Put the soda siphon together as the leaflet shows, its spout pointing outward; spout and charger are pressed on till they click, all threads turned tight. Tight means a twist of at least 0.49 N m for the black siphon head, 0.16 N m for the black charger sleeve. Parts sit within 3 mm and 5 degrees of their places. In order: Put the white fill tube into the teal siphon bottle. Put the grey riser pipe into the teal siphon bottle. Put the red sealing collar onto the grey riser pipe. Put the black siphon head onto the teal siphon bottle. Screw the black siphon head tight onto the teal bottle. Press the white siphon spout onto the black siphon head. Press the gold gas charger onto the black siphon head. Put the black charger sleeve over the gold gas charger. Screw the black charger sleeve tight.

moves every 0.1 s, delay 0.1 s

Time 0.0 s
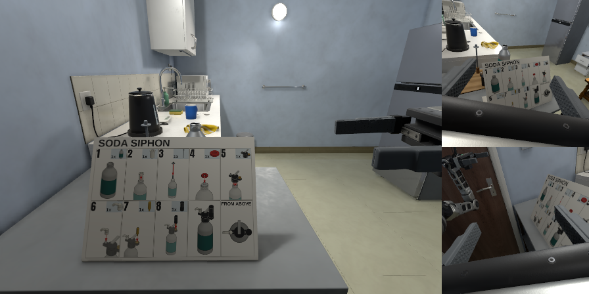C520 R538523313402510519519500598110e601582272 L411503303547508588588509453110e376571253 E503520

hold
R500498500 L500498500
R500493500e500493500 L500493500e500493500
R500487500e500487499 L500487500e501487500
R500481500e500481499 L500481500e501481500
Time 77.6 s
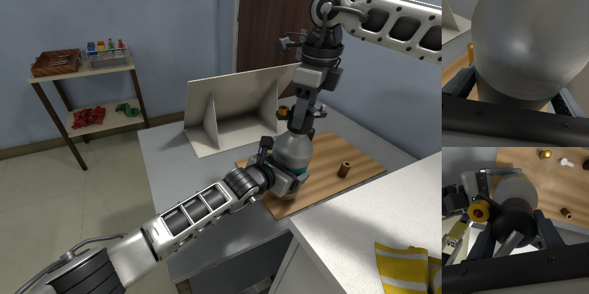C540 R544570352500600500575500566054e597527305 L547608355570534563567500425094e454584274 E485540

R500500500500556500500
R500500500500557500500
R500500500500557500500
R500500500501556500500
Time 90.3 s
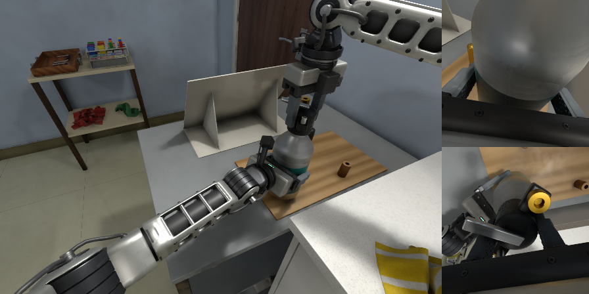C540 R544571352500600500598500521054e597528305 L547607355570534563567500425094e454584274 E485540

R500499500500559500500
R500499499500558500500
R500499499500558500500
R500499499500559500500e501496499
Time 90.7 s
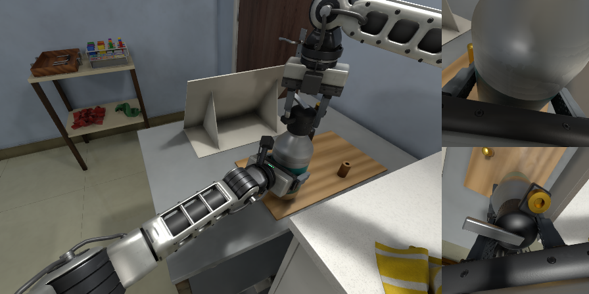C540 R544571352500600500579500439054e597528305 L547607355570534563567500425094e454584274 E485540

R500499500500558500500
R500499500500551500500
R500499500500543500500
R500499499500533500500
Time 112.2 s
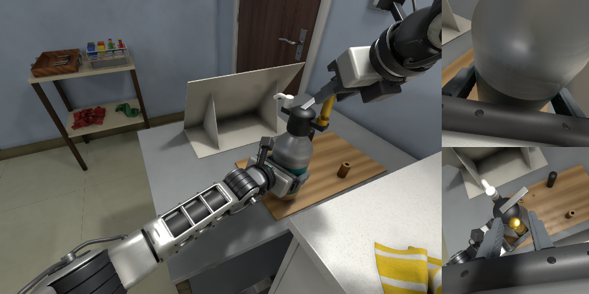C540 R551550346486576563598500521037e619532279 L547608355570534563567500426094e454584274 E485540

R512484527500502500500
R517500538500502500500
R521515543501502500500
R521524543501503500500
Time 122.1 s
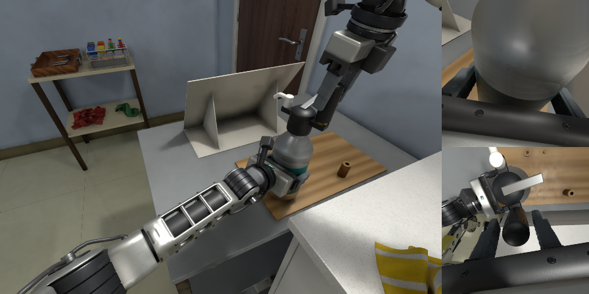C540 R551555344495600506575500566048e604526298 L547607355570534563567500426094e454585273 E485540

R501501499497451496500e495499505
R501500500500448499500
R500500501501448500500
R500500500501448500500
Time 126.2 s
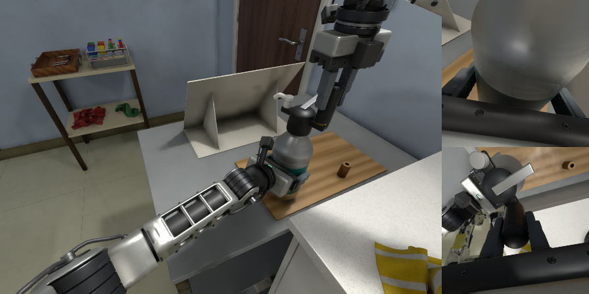C540 R552556343500600500599500515030e603523299 L547608355570534563567500426094e454584274 E485540

R499502501500557500500
R500502500500557500500
R500502500501557500500
R500502500500557500500
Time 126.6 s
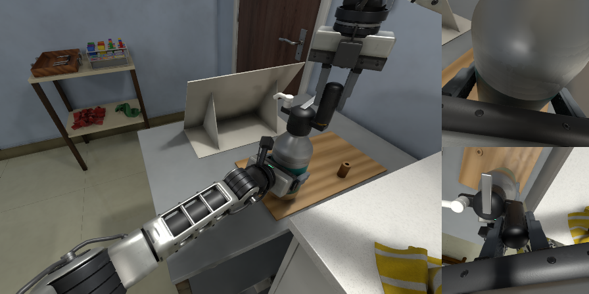C540 R551556344500600500577500436030e603522298 L547608355570534563567500426094e454584274 E485540

R500502501500558500500e500497499
R499502500500558500500
R499501500500555500500
R500501500500545500500
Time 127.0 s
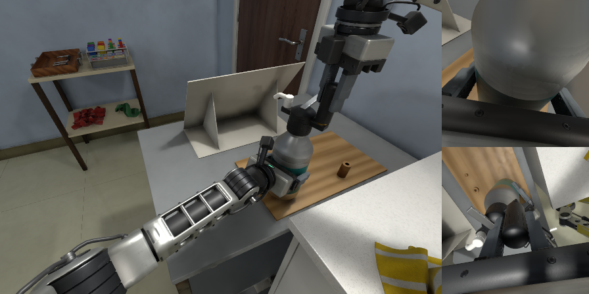C540 R551556344500600500493500400030e603521298 L547608355570534563567500426094e454584274 E485540

R500502500500532500500
R500502500500517500500
R500501500500506500516
hold
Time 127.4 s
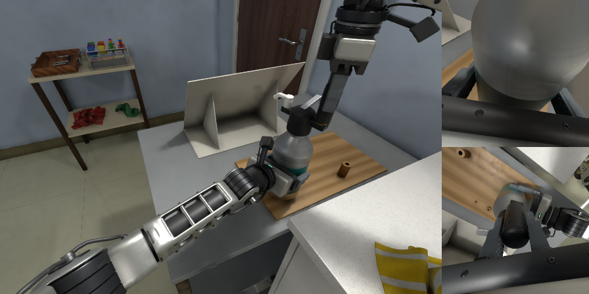C540 R551556344500600500463500407030e603521298 L547608355570534563567500426094e454584274 E485540

hold
hold
R500500500
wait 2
R500500500500477500500e500497499
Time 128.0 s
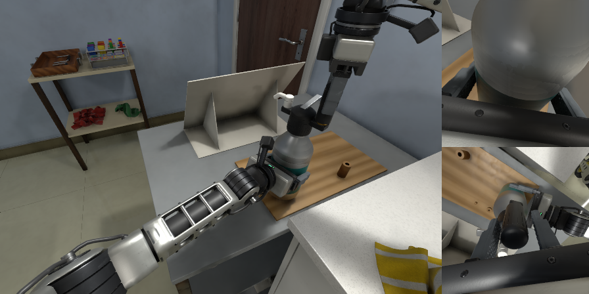C540 R551556344500600500463500407046e603521298 L547608355570534563567500426094e454584274 E485540

R500500500500454500500
R500500500500444500500
R500500500500444500500
R500500500500444500500
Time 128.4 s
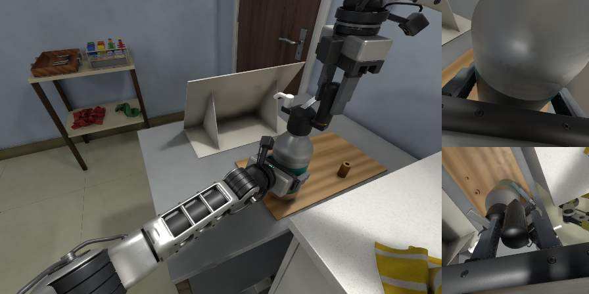C540 R551556344500600500536500407046e603521298 L547607355570534563567500426094e454584274 E485540

R500500500500444500500
R500500500500443500500e500500500
R500500500500443500500
R500500500500444500500
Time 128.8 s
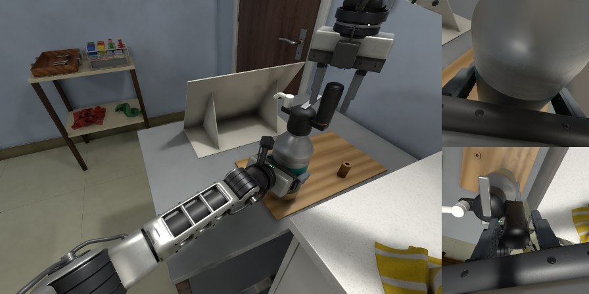C540 R551556344500600500594500465046e603522298 L547607355570534563567500426094e454584274 E485540

R500500500500444500500
R500500500500444500500
R500500500500444500500
R500500500501443500500e501499499
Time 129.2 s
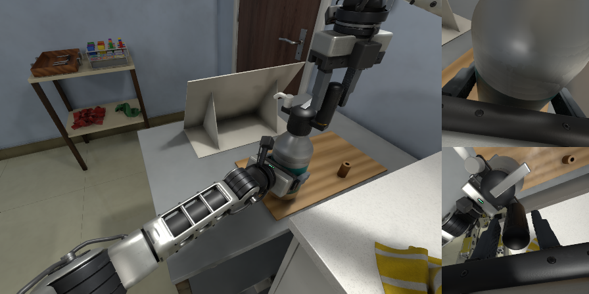C540 R551556344500600500589500546046e603524299 L547607355570534563567500426094e454584274 E485540

R500500500500443500500
R500500499500444500500
R500500500500444500500
R500500500500444500500
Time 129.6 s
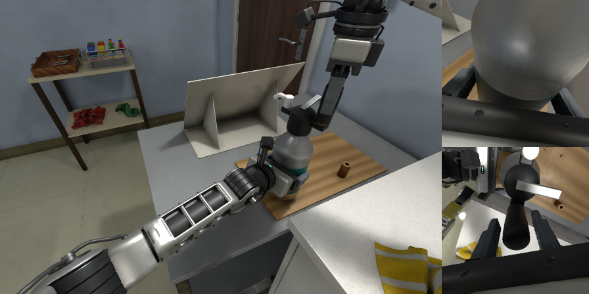C540 R551556344500600500515500599046e603524299 L547608355570534563567500426094e454584274 E485540

R500500500500444500500
R500500500500444500500e500500500
R500500500500445500500
R500500500500455500500
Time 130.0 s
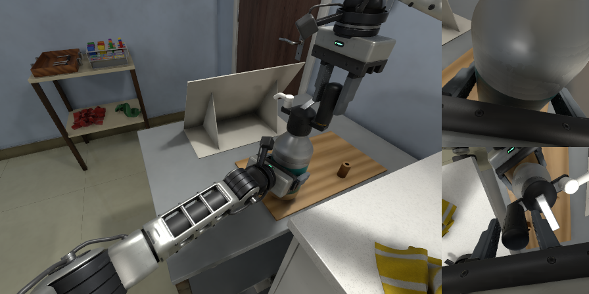C540 R551556344500600500445500584046e603525299 L547608355570534563567500426094e454584274 E485540

R500500500500468500500
R500500500500483500500
R500500500500494500460
R500500500500499500460
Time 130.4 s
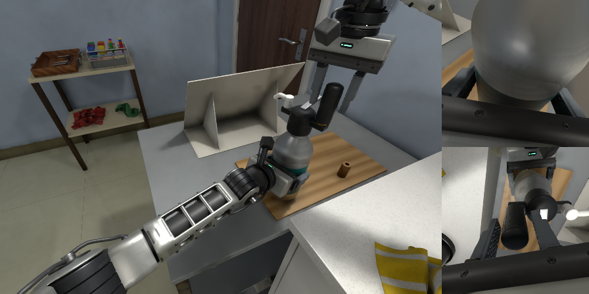C540 R551556344500600500422500563038e603526299 L547608355570534563567500426094e454584274 E485540

R500500500500500500462
hold
R500500500500504500500
R500500500500524500500
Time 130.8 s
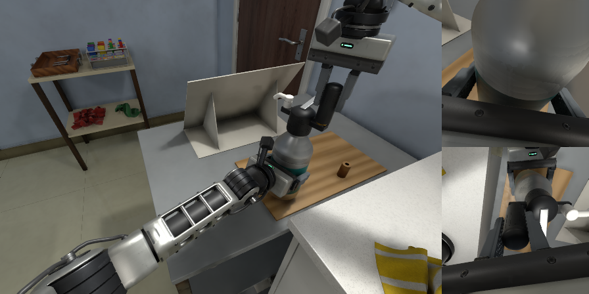C540 R551556344500600500424500565030e603526299 L547608355570534563567500426094e454584274 E485540

R500500500500545500500
R500500500500554500500e500496499
R500500500500556500500
R500500500500557500500
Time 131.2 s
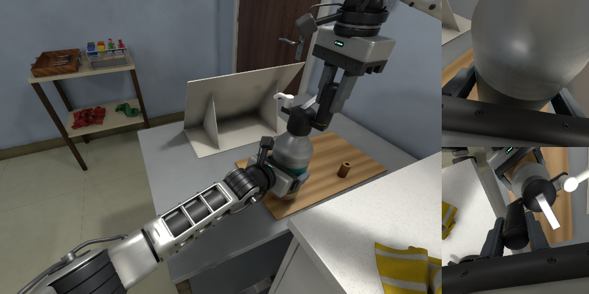C540 R551556344500600500487500599030e603525299 L547608355570534563567500426094e454584274 E485540

R500500500500556500500
R500500500500556500500e500496499
R500500500500557500500
R500500500500557500500
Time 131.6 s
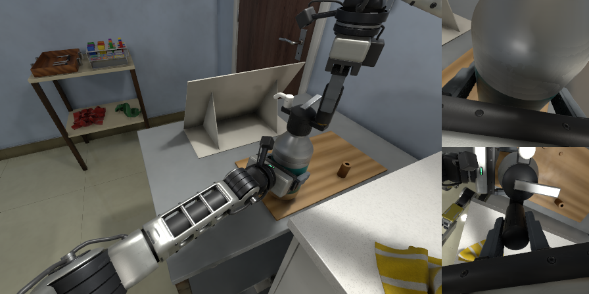C540 R552556344500600500565500576030e603523299 L547607355570534563567500426094e454584274 E485540

R499500499500556500500
R499500499500556500500
R499500500500556501500e501496498
R500500500500556501500
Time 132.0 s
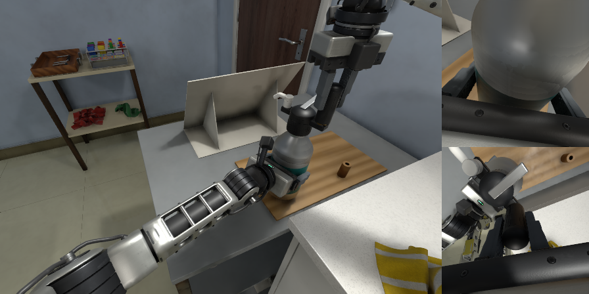C540 R551556344500600500600500492030e603523298 L547607355570534563567500426094e454584274 E485540

R500500500500557501500
R499500500500557500500
R499500500500556500500
R499500500500556501500
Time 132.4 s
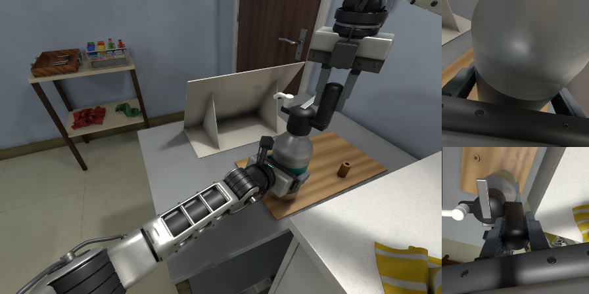C540 R551556344501600500561499420030e603522298 L547607355570534563567500426094e454584274 E485540

R500500500501557501500e501496498
R499500500501557500500
R499500500500554500500
R500500500500544500500
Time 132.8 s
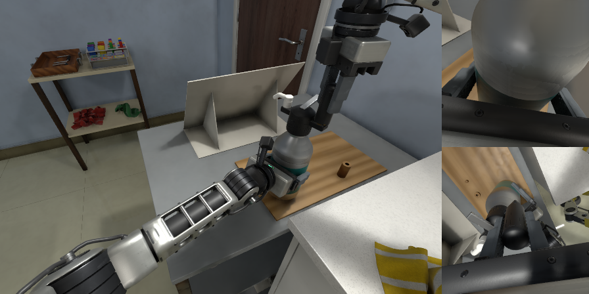C540 R551556344500600500492500400030e603521298 L547608355570534563567500426094e454584274 E485540

R500500500501532501500
R500500500501518500500
R499500501500506500500
hold
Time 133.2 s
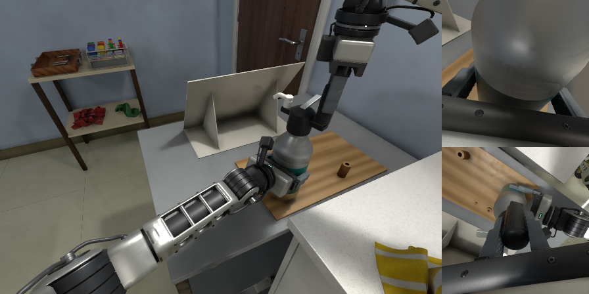C540 R551556344500600499463500407030e603521298 L547608355570534563567500426094e454584274 E485540

hold
hold
R500500500501500500516
hold
hold
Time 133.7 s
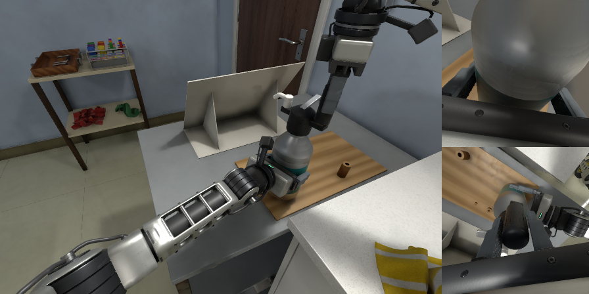C540 R551556344500600500463500407046e603521298 L547608355570534563567500426094e454584274 E485540

R500500500
R500500500500496500500
R500500500499477500500
R500500500499456500500e500499500
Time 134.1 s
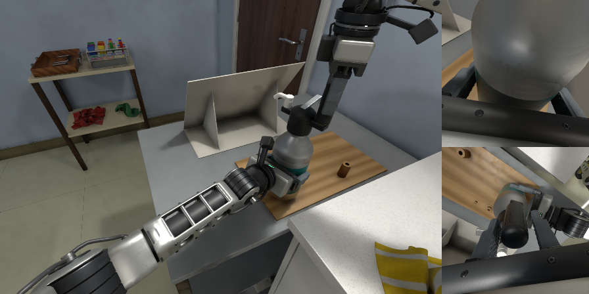C540 R551556344500600500476500403046e603521298 L547608355570534563567500426094e454584274 E485540

R500500500500446500500
R500500500500444500500
R500500500500443500500
R500500500500443500500
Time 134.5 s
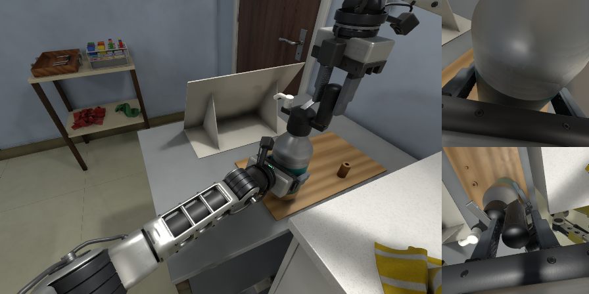C540 R551556344500600500555500416046e603522298 L547608355570534563567500426094e454584273 E485540

R500500499500444500500e500501500
R500500499500444500500
R500500500500444500500
R500500500500444500500
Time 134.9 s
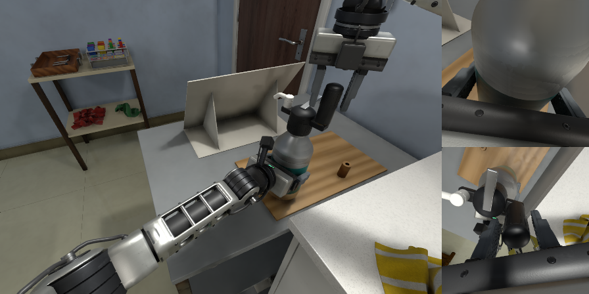C540 R551556343500600500599500485046e603523298 L547608355570534563567500426094e454584274 E485540

R500500500500443500500e500500500
R500500500500443500500
R500500500500444500500
R500500500500444500500
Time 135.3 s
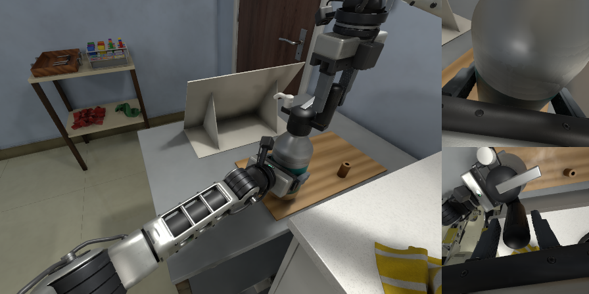C540 R551556344500600500577500564046e603524299 L547608355570534563567500426094e454584274 E485540

R500500500500444500500
R500500500500444500500e500500500
R500500500500444500500
R500500500500443500500
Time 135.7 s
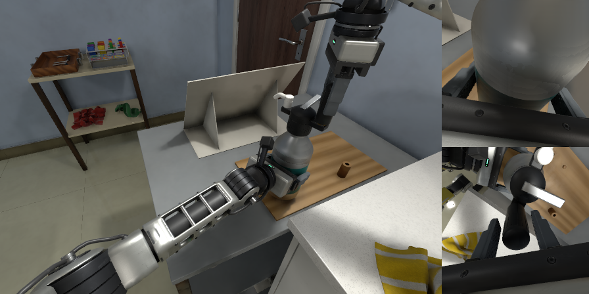C540 R551556344500600500504500600046e603524299 L547608355570534563567500426094e454584274 E485540

R500500500500443500500
R500500500500446500500
R500500500500456500500
R500500500500468500500e501499499
